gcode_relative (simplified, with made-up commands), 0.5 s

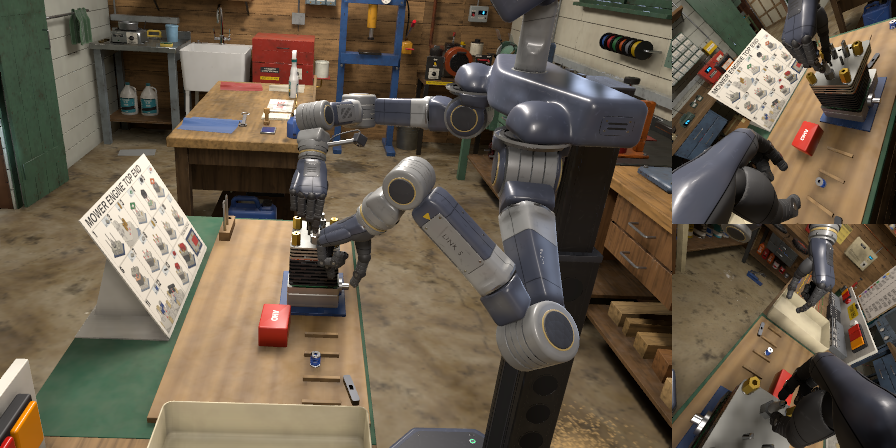R 444 24 212, 0 -1 -100, 4 100 -1, 6, tips 15 32 124, 16 63 125, 6 43 74, -10 40 63, -22 40 58. L 394 266 223, 0 0 -100, -82 57 0, 19, tips 14 -24 124, 15 -72 125, 6 -44 74, -10 -40 66, -21 -39 60. Base. Camera 456 1158 722, -4 -91 -41, -100 2 6

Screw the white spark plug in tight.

T1 G91 G1 X-0.4 Y1.0 Z0.1 A0.3 B0.1 C45.9 S0.0
T1 M100 (thumb) 0.5 4.8 0.1
T1 M100 (index) 0.8 -5.5 0.3
T1 M100 (ring) 0.0 0.0 1.9
T1 M100 (little) 0.4 -0.5 1.4
T2 G91 G1 X0.3 Y0.7 Z-0.3 A0.0 B0.0 C0.0 S18.9
